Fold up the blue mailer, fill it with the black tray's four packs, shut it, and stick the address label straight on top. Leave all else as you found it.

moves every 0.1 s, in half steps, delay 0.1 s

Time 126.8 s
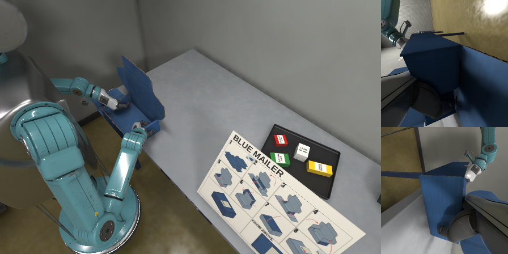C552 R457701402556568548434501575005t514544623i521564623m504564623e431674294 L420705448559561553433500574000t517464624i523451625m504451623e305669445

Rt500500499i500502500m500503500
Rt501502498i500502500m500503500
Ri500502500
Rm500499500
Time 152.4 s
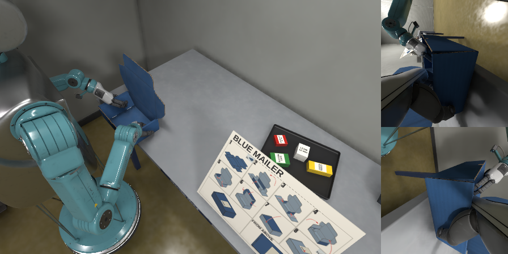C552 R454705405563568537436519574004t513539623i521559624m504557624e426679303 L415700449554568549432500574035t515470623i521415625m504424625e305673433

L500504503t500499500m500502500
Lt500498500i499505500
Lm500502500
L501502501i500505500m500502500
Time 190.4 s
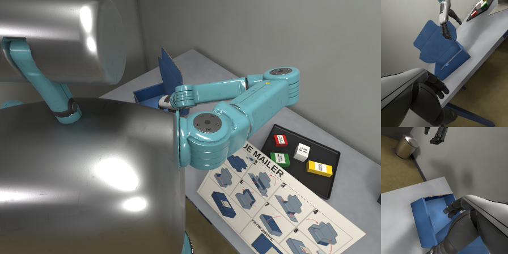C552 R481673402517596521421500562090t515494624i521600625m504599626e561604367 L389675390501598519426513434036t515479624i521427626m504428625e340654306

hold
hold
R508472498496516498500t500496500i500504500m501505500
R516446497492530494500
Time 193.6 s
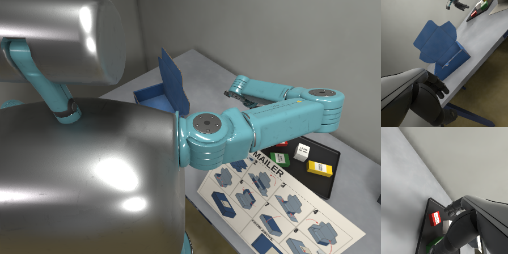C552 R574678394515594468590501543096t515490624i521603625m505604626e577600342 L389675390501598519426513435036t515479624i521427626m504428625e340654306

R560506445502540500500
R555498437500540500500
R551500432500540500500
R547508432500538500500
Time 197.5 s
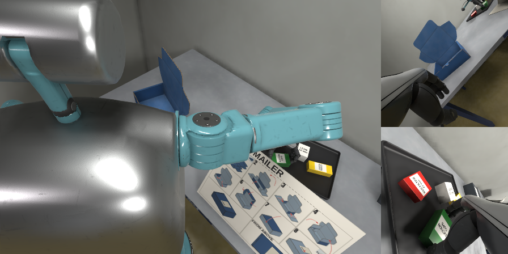C552 R595704369497594466600500491069t515504624i521588626m504588625e578605338 L389675390501598519426513435036t515479624i521427626m504428625e340654306

R498432500
R492410504500498500500
R480406509500492500500
R453422522498480502500
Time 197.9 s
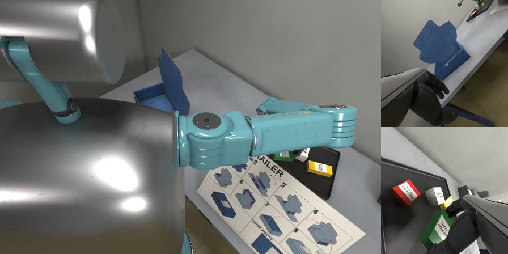C552 R593689369497594466600500493069t515504624i521588626m504588626e580601331 L389675390501598519426513435036t515479624i521427626m504428625e340654306

R426448535498470504500
R408472542498464504500
R404486544498462504500
R404494540498462504500
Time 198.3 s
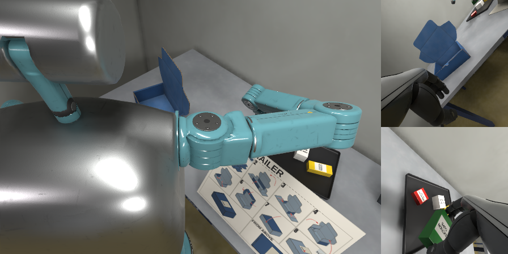C552 R578679377503594466599502515069t515504624i521588626m504588626e580599330 L389675390501598519426513434036t515479624i521427626m504428625e340654306

R406498538498462504500
R403500532500462506500e482502555
R401500526500462506500
R399500519498462508500
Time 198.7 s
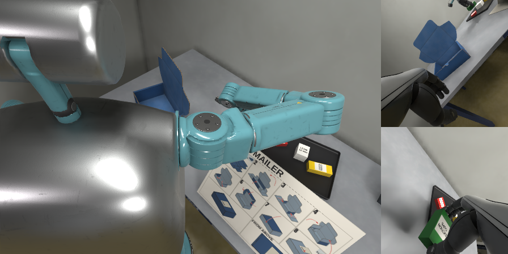C552 R558679384510594467591505542069t515504624i521588626m504588626e577601341 L389675390501598519426513435036t515479624i521427626m504428625e340654306

R394502511498464508500
R392500505498464510500
R392500499499464512500
R393500491499464512500e464508554
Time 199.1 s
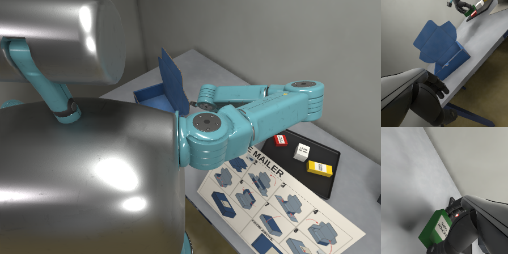C552 R535679386513594469575511565069t515504624i521588626m504588626e572603353 L389675390501598519426513435036t515479624i521427626m504428625e340654306

R393500487499466512500e458510556
R393498485499466512500e452512556
R395500487498466510500t502520499i499488499e446516556
R398498497498464510500e441512557
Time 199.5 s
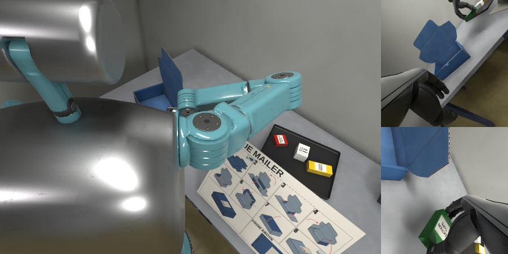C552 R513679384513595472555516582069t515504624i521588626m504588626e563605365 L389675390501598519426513434036t515479624i521427626m504428625e340654306

R400496511500462508500
R409494528502462506500
R418494542504462504500
R426492555504462500500
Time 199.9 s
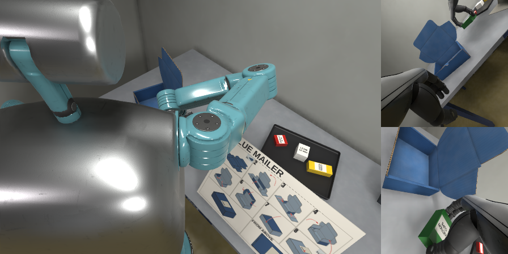C552 R493678387516596477530518594069t516504625i521588625m504588626e550608376 L389675390501598519426513434036t515479624i521427626m504428625e340654306

R433490569506464500500e449482532
R442490581508464498500e459478526
R450490588510464496500e465476522
R458488596512464495500
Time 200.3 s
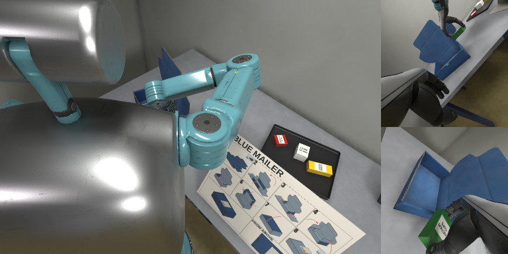C552 R479676403523596486504514599069t516504625i521588625m504588626e539605383 L389675390501598519426513434036t515479624i521427626m504428625e340654306

R464490600512466495500t500520499i500488500m500493499
R469492602512468495500
R469496602512468495500e470490511
R469502602512468495500e466492512
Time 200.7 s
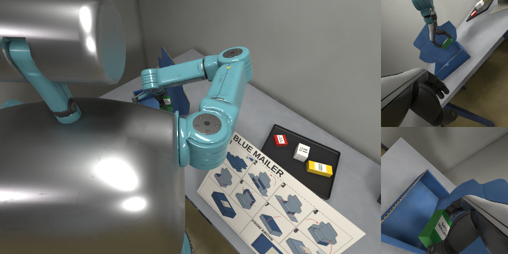C552 R472675424529596500480506598069t516504625i521588625m504588625e532602386 L389675390501598519426513434036t515479624i521427626m504428625e340654306

R470512599512468495500e464504510
R476534587510470496500e462522508
R481552571508476498500t499520499e462534506
R490540542506486500500
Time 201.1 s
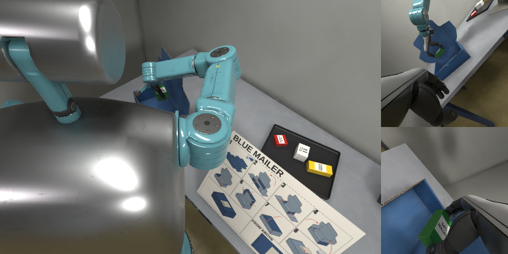C552 R466679444531594512459502591069t516504625i521588625m504588625e524603389 L389675390501598519426513434036t515479624i521427626m504428625e340654306

hold
R502502502
hold
hold
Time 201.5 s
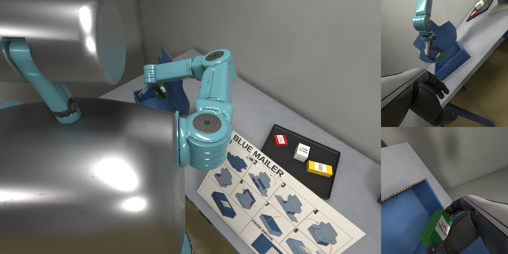C552 R465682448530594516456500590069t515504624i521588625m504588625e521606389 L389675390501598519426513435036t515479624i521427626m504428625e340654306

hold
hold
R502502500
hold
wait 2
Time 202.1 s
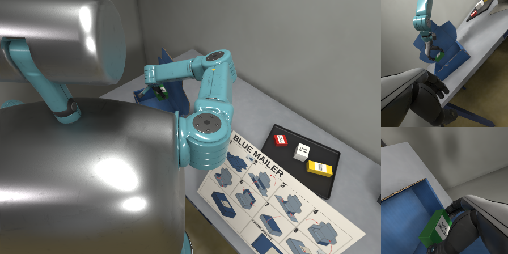C552 R465683448530594516456499590069t515504624i521588625m504588625e521606389 L389675390501598519426513435036t515479624i521427626m504428625e340654306

R500534500
R500570498
R500586498
R500580500500500500500e474546491
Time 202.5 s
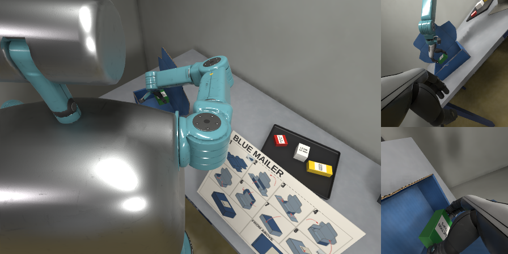C552 R465692448531594515456500590069t515504624i521588625m504588625e519611388 L389675390501598519426513435036t515479624i521427626m504428625e340654306

R500560500
R500538500t501515500i500491500m500494499
R502518500t500505500i500497500m500498500
Rt500499500i500501500m500501500
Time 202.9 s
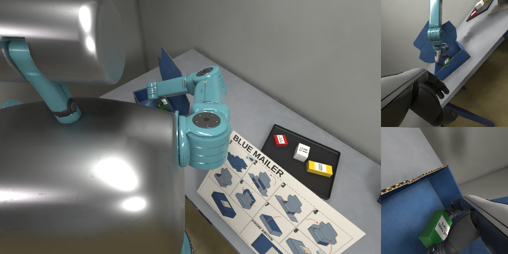C552 R465704448531594515456500590069t515504624i521588625m504588625e515619387 L389675390501598519426513435036t515479624i521427626m504428625e340654306

Rt500499500i500501500
Rt500499500i500502500m500502500
Rt500499500i500502500m500502500
Rt500496500i500506500m500506500
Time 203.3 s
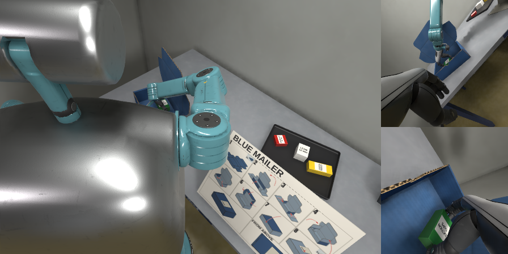C552 R465704448531594515456500590074t515501624i521590625m504590625e515619386 L389675390501598519426513435036t515479624i521427626m504428625e340654306

Rt500496500m500505500
Rt500498500
Rm500501500
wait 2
R498462500
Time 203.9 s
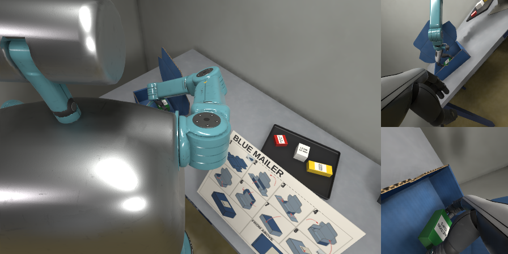C552 R465704448531594515456500590083t515498624i521596625m504595625e515619386 L389675390501598519426513435036t515479624i521427626m504428625e340654306

R500424500
R502406496e529438513
R503410486498504500500t500503500i500497500m500497500
R510426458492514500500t500506500i500494500m500495500
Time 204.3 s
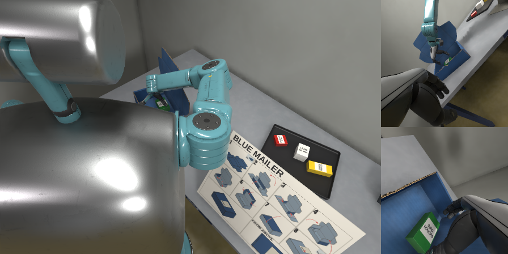C552 R465691447530594516456499590083t515498624i521596625m504595625e519611388 L389675390501598519426513435036t515479624i521427626m504428625e340654306

R519446427488524503500
R526468407484532503500t500502500i500499500m500499500e536476494
R527484399484534503500t500506501i500496501m500498500e532488493
R527498397484534503500t500502500i500498500m500498500e526496493
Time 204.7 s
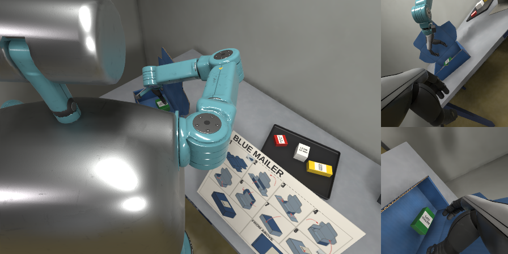C552 R468679434530595505470505595072t515503624i521590625m504591625e527604388 L389675390501598519426513435036t515479624i521427626m504428625e340654306

R529506397482534505500t500504500i500497500
R533508398482536503500t500508500i500495500m500497500
R536510400484536503500t500499500i500501500m500499500
R542510408486538503500e531514485
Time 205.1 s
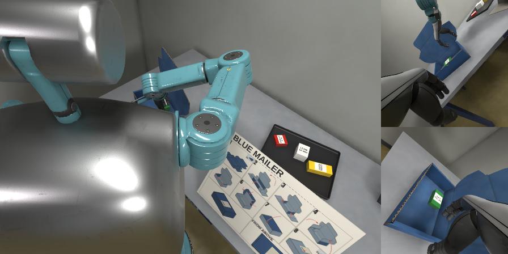C552 R475679411526596487493515599065t515508625i521587626m504589625e533604386 L389675390501598519426513435036t515479624i521427626m504428625e340654306

R552510416488538501500t500495500m500501500
R563508427492538500500
R571508437494540498500
R580508450498540498500
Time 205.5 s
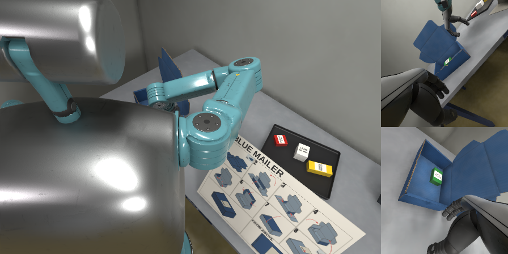C552 R485680393519595474519522596068t515506625i521589626m504589625e542607381 L389675390501598519426513435036t515479624i521427626m504428625e340654306

R586506464500538496500e562498459
R595504478502538494500e564492453
R600502487504538494500e564490445
R604504495506538494500e563488439
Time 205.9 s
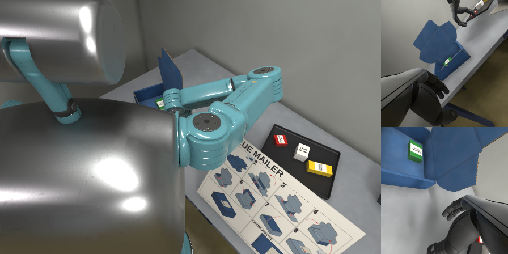C552 R503681385512595470546521586068t515505625i521589626m504589625e555608372 L389675390501598519426513435036t515479624i521427626m504428625e340654306

R606502503508536492500e557486437
R607500513510536490500e551484440
R607500515510536490500e543484442
R609500515510534492500
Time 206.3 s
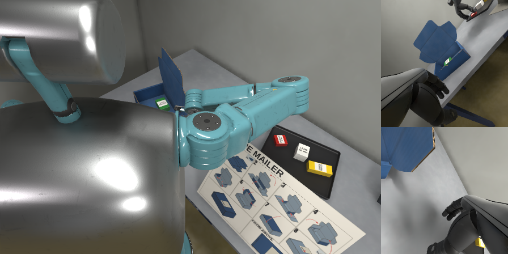C552 R525681386509596472568514572068t515505625i521589626m504589625e567605359 L389675390501598519426514435036t515479624i521427626m504428625e340654306

R609498515508534492500
R609498511508536492500
R607498509508538492500
R604496505508538494500
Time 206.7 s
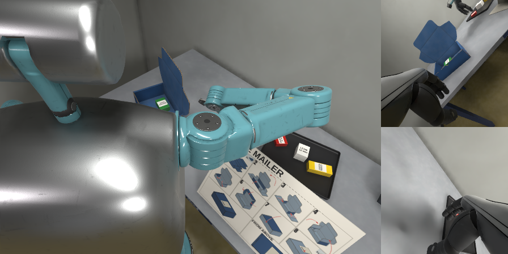C552 R548681389508597475585506552068t515505625i521589626m504589625e575602347 L389675390501598519426513435036t515479624i521427626m504428625e340654306

R602496501508536494500
R600494497506536494500
R600494493506538496500
R596494488504538496500
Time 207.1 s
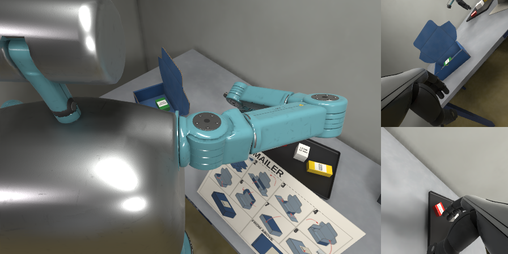C552 R570681389506597478596500527068t515505625i521589626m504589625e578601338 L389675390501598519426513435036t515479624i521427626m504428625e340654306

R593492484504538498500
R591492480504538498500
R589492478504538498500
R585494476502538500500
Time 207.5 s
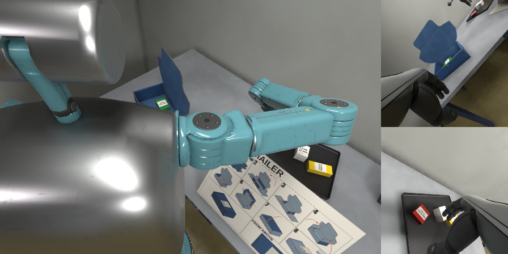C552 R590679386501598480600499499068t515505625i521589626m504589625e580599332 L389675390501598519426513435036t515479624i521427626m504428625e340654306

R585496474502538500500
R587502472502538500500
R585512472502538500500
R575536477502534500500e493510530
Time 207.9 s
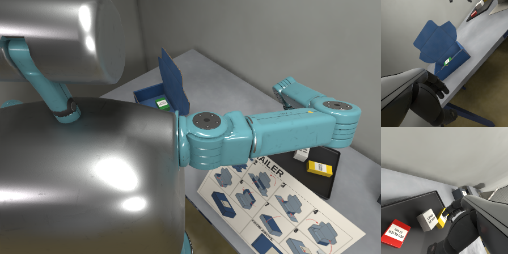C552 R608679381495598482596499471068t515505625i521589626m504589625e580599331 L389675390501598519426513435036t515479624i521427626m504428625e340654306

R563554481502528500500e488518543
R540538490502516498500e489510529
Re496506510
hold
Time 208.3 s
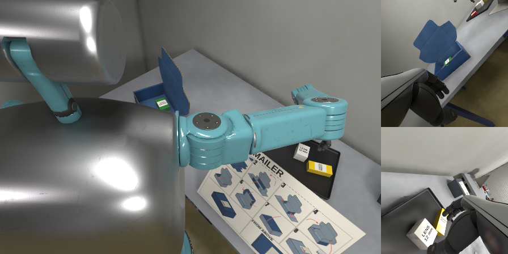C552 R621687377491598484588500452068t515505625i521589626m504589625e578602338 L389675390501598519426513435036t515479624i521427626m504428625e340654306

hold
hold
R500542500
R500580498500498500500t500501500i500498500m500497500
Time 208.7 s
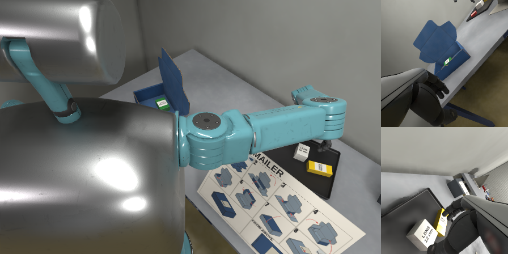C552 R621687377492598485588500452068t515505625i521589626m504589625e578602338 L389675390501598519426513435036t515479624i521427626m504428625e340654306

R500582498t500504500i500496500m500495500
R500558500i500496500m500495500
R500530500i500496500
Rt500500499i500499500m500499500
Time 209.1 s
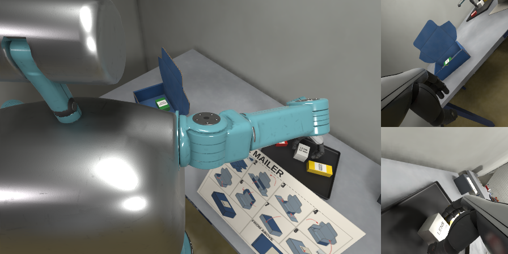C552 R621702376492598484588500453062t515508625i521585625m504585625e575610345 L389675390501598519426513434036t515479624i521427626m504428625e340654306

Rt500506500i500496500m500497500
Rt500503500i500496500m500496500
Rt500505500i500495500m500495500
Rt500504500i500495500m500495500
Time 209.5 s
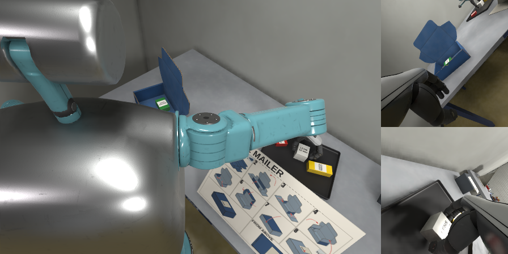C552 R621703376492598484588500453054t515512625i521581626m504582625e574610345 L389675390501598519426513435036t515479624i521427626m504428625e340654306

Rt500504500i500495500m500495500
Rt500504500i500495500m500495500
Rt500504500i500495500m500495500
Rt500504500i500495500m500495500
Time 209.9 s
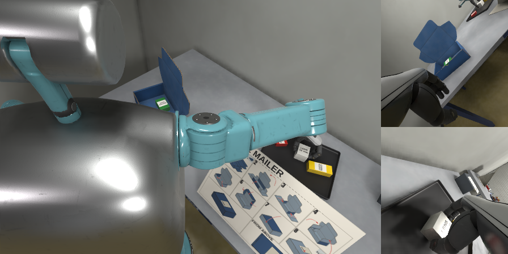C552 R621703377492598484588500453045t515516625i521576626m504576625e574610345 L389675390501598519426513435036t515479624i521427626m504428625e340654306

Rt500501500i500499500m500499500
Rt500508499i500495499m500498499
Rt501516497i500491498m500496498
Rt501520496i500488497m500494498
hold
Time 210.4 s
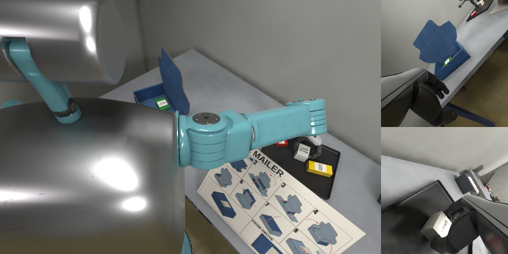C552 R621703376492598484588500453040t515518624i521573625m504573625e574610345 L389675390501598519426513435036t515479624i521427626m504428625e340654306

Rt501519496i499487497m500492498
hold
Rt502519496
hold
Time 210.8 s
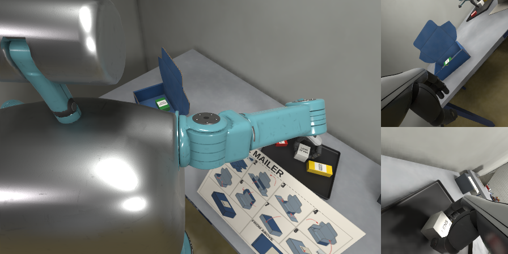C552 R621703376492598484588500453040t515518624i521572625m504573625e574610345 L389675390501598519426513435036t515479624i521427626m504428625e340654306

hold
hold
R500498500
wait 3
R500466500
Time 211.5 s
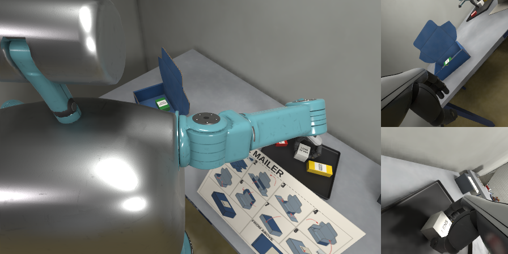C552 R621703376492598484588500453040t516518624i521573625m504573625e574610345 L389675390501598519426513435036t515479624i521427626m504428625e340654306

R498430500
R490408502502496500500
R474406509500490502500
R447426520500480502500
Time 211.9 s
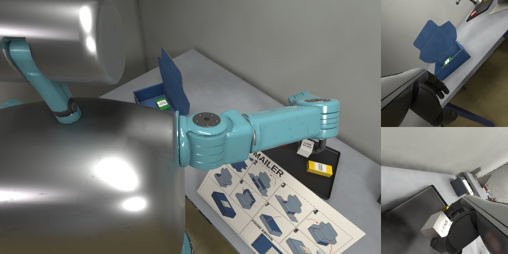C552 R620691377492599485589500454040t516518624i521573625m504573625e578604338 L389675390501598519426513435036t515479624i521427626m504428625e340654306

R419450532500472502500
R404472536500466504500
R398486539498462504500t500519496
R396496537498462504500
